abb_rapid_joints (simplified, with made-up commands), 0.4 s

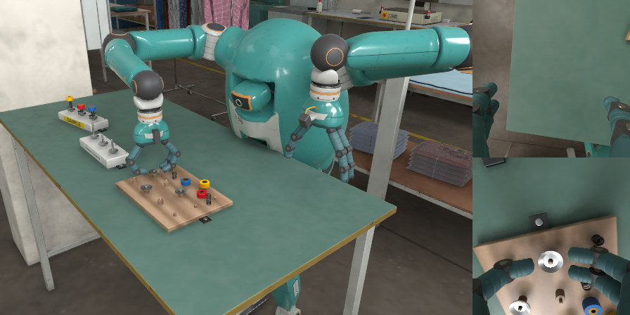R joints 106 42 -80 93 92 -83 -88, 493 -34 24, 0 0 -100, -95 30 0, 36, tips 0 -27 129, 12 26 131, -12 26 131. L joints 86 111 -56 128 -70 87 -48, 352 361 139, 0 0 -100, 0 -100 0, 126, tips 0 75 145, 12 -74 147, -12 -74 147. Torso joints 427. Camera 1068 763 531, -67 -60 -43, -67 74 2
T_ROB_R: MoveAbsJ [106.4,41.9,-80.3,93.4,91.9,-82.7,-88.1], v10, fine, tool0;
T_ROB_R: g_MoveTo 36.3;
T_ROB_R: Set_thumb [0.0,-27.3,129.1];
T_ROB_R: Set_index [11.5,26.0,130.8];
T_ROB_R: Set_middle [-11.5,26.2,130.8];
T_ROB_L: MoveAbsJ [86.3,110.6,-55.8,128.4,-70.1,86.8,-47.6], v10, fine, tool0;
T_ROB_L: g_MoveTo 126.1;
T_ROB_L: Set_thumb [0.0,75.1,145.4];
T_ROB_L: Set_index [11.5,-74.0,146.6];
T_ROB_L: Set_middle [-11.5,-74.0,146.6];
Set_torso [427.3];

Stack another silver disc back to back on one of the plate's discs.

T_ROB_R: MoveAbsJ [106.3,41.9,-80.4,93.4,91.8,-82.6,-88.1], v10, fine, tool0;
T_ROB_R: g_MoveTo 27.1;
T_ROB_R: Set_thumb [0.0,-22.3,130.1];
T_ROB_R: Set_index [11.5,21.0,130.8];
T_ROB_R: Set_middle [-11.5,21.2,130.8];
